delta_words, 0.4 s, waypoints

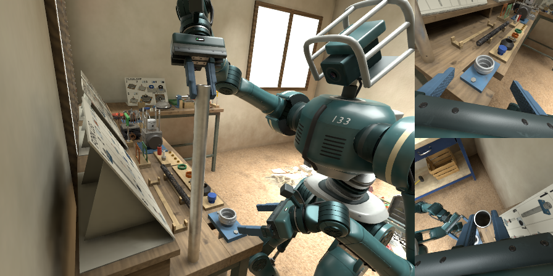R -5 62 451, 17 81 -57, -96 -1 -29, 29. L 156 413 513, -71 47 52, 59 0 81, 110. Base. Camera 488, 2 33 94, 100 -7 0

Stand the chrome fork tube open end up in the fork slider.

R right 43 up 62 away 48 tipnear 1 cw 4 tipright 1 close 29 L up 1 away 1 B500500500
